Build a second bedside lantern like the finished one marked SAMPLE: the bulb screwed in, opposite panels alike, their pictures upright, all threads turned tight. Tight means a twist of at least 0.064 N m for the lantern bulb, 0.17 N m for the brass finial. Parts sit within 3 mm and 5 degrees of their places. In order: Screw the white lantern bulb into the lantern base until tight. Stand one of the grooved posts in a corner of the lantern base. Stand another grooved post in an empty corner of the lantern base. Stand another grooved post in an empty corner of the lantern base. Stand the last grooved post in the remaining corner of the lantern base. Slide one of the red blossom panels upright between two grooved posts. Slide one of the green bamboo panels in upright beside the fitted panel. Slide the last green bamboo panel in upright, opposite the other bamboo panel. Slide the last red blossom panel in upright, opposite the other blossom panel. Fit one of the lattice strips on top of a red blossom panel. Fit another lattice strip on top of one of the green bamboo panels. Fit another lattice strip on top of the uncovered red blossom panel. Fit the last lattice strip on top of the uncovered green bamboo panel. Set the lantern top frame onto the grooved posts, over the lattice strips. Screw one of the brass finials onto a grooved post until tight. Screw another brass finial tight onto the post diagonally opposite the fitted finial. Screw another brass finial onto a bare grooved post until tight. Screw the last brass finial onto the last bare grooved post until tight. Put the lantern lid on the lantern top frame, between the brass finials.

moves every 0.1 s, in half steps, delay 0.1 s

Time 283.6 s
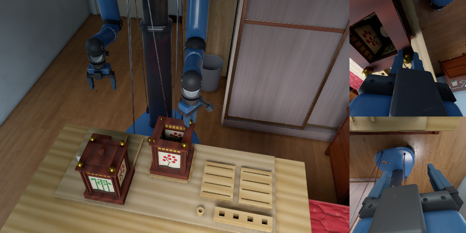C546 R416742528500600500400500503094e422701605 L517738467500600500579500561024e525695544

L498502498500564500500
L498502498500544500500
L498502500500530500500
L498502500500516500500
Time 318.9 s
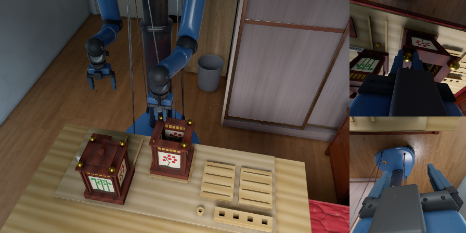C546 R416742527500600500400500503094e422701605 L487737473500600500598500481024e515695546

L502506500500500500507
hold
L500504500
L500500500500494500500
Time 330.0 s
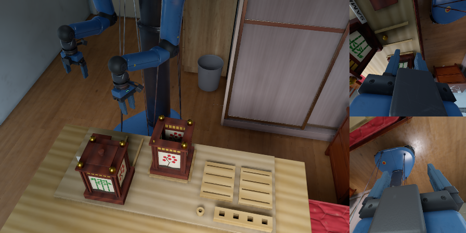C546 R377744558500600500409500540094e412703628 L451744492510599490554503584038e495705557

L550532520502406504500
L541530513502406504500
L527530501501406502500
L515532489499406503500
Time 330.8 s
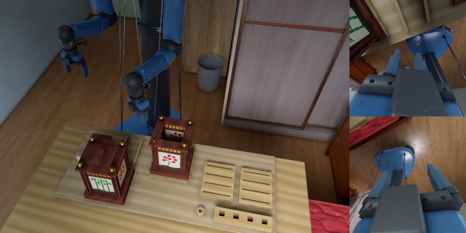C546 R377744558500600500409500540094e412703628 L463759492507600505423502564038e498705558

L470530446496408502500
L470530446496408502500
L468530446496406502500
L470530446496406500500
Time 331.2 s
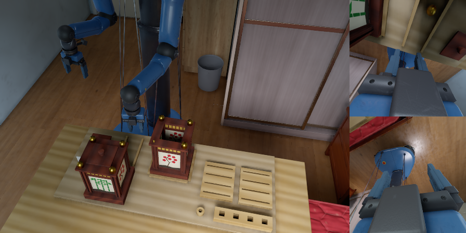C546 R377744558500600500409500540094e412703628 L456766480501600506400501497038e492703547

L470530446495406498500
L471530447495408498500
L474528450495414498500
L476524454495422498500
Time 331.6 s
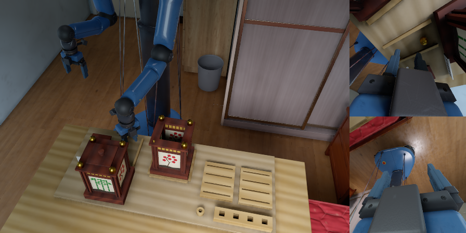C546 R377744558500600500409500540094e412703628 L449773468499600503427501432038e486699536

L480520463496436500500
L485516471497450499500
L490510482499466498500
L493504490498480501500
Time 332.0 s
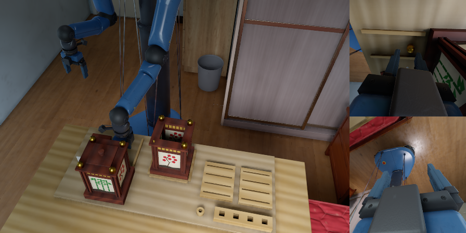C546 R377744558500600500409500540094e412703628 L445778459500600500470500405038e480694526

L498500494498490501500
hold
hold
hold
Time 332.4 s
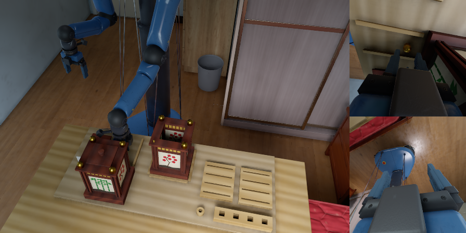C546 R377744558500600500409500540094e412703628 L444778457500600500479500402038e479693524

L500512500
L501526502
L501540502
L500548500
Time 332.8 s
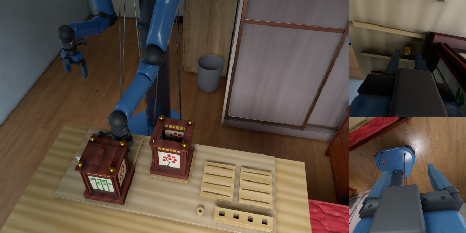C546 R377744558500600500409500540094e412703628 L444783458500600500479500402038e479692523

L500540500
L500526500501500502462
L500512500
R501500502 L500502500
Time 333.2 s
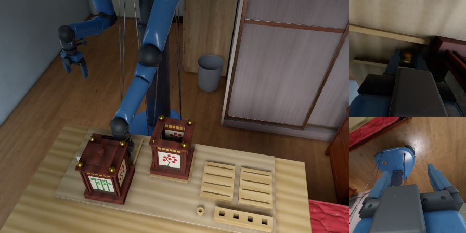C546 R377744558500600500409500540094e412703628 L444791458500600501479500402038e475687516

hold
hold
hold
L500498500
L500490500
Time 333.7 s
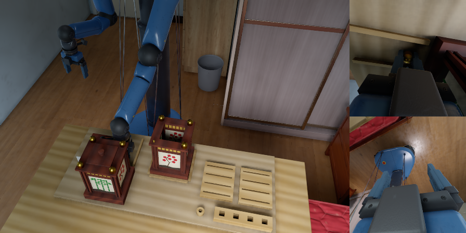C546 R378744558500600500409500540094e412703628 L444791458499600500479500402023e475686516

L500476500
L500452500
L501432502
L501414502
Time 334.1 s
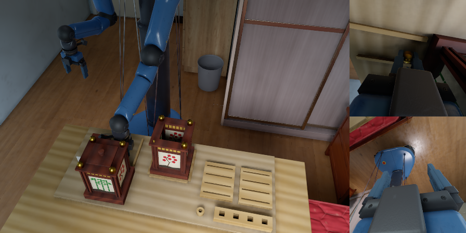C546 R377745558500600500409500540094e412703628 L444785458499600500479500402023e478691521

L500404500
L502400499
L506400498502494499500
L515404494502482499500
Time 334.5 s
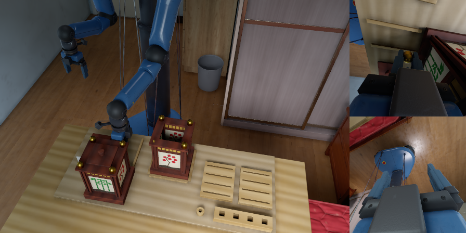C546 R378744558500600500409500540094e412703628 L445764458499600500479500402023e482695528

L526410491502470499500
L544426485502452499500
L560442478499434498500
L572452475499420498500
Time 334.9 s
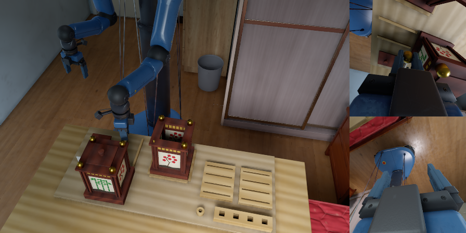C546 R377745558500600500409500540094e412703628 L451745456499600500503500400023e484696528

L578458473502412499500
L576462474502414499500
L572464475499420498500
R500500500 L563468479499430498500
